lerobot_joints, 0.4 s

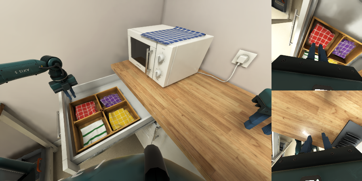R joints 116 83 -99 131 -76 101 -118, 311 -329 303, 0 0 -100, -25 -97 0, 34. L joints 98 68 -110 85 -84 78 -112, 468 438 165, -2 -3 -100, 79 -61 0, 12. Torso joints 410. Base. Head 8 42. Camera 112 12 585, 73 10 -67, 14 -99 0
{"right_j1.pos": 116.3, "right_j2.pos": 83.4, "right_j3.pos": -98.5, "right_j4.pos": 130.5, "right_j5.pos": -76.4, "right_j6.pos": 101.3, "right_j7.pos": -117.6, "right_grip.pos": 31, "left_j1.pos": 97.5, "left_j2.pos": 67.6, "left_j3.pos": -109.8, "left_j4.pos": 85.1, "left_j5.pos": -84.0, "left_j6.pos": 78.1, "left_j7.pos": -111.6, "left_grip.pos": 11, "t1.pos": 410.3, "forward.pos": 0.0, "left.pos": 0.0, "turn_left.pos": 0.0, "pan.pos": 8.1, "tilt.pos": 42.1}

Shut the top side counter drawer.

{"right_j1.pos": 116.3, "right_j2.pos": 83.4, "right_j3.pos": -98.5, "right_j4.pos": 130.5, "right_j5.pos": -76.4, "right_j6.pos": 101.3, "right_j7.pos": -117.5, "right_grip.pos": 31, "left_j1.pos": 97.1, "left_j2.pos": 75.5, "left_j3.pos": -108.8, "left_j4.pos": 85.7, "left_j5.pos": -80.2, "left_j6.pos": 79.3, "left_j7.pos": -103.6, "left_grip.pos": 11, "t1.pos": 410.3, "forward.pos": -0.1, "left.pos": 0.1, "turn_left.pos": 0.0, "pan.pos": 8.2, "tilt.pos": 42.0}
